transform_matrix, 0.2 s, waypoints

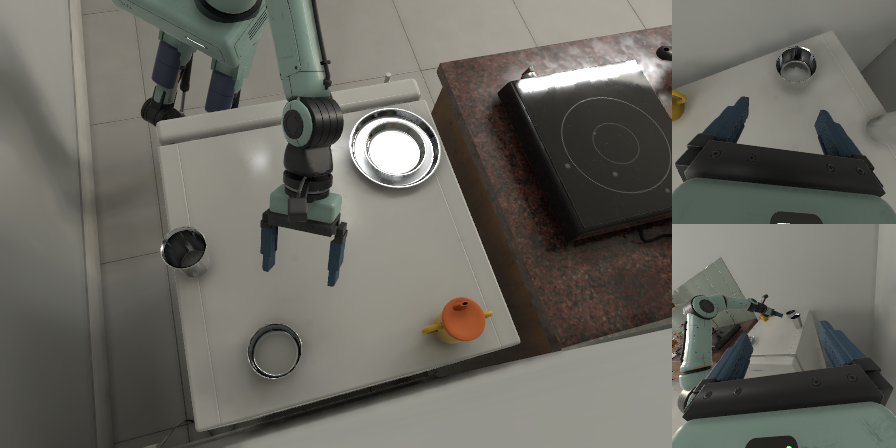R 244 -65 320, 40 91 -7, 89 -41 -20, 94. L 410 625 97, 62 31 -72, 26 -95 -18, 94. Camera 576 733 768, -36 -14 -92, -51 86 7
right matrix: 0.207 0.891 0.405 0.244 -0.017 -0.411 0.912 -0.065 0.978 -0.196 -0.070 0.320; gripper: 0.094
left matrix: 0.738 0.262 0.623 0.410 0.078 -0.949 0.306 0.625 0.671 -0.177 -0.720 0.097; gripper: 0.094

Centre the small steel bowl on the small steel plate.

right matrix: 0.207 0.891 0.404 0.244 -0.017 -0.410 0.912 -0.065 0.978 -0.196 -0.070 0.320
left matrix: 0.665 0.314 0.678 0.474 0.185 -0.948 0.258 0.637 0.724 -0.046 -0.688 0.091
